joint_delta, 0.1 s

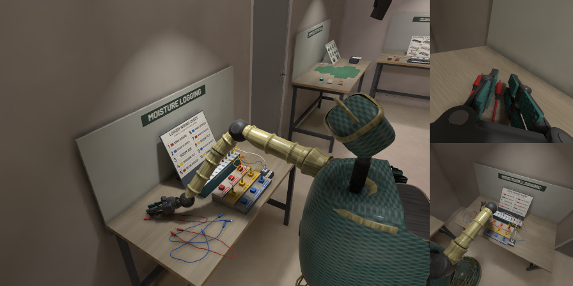R joints 100 23 33 85 -17 37 147, 1004 -146 30, 90 24 -37, 26 -96 0, 23. Torso joints 732. Base. Camera 228 808 1166, 31 -80 -52, -94 -33 -5

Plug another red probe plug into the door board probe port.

R498499502499501498502490 B500500500
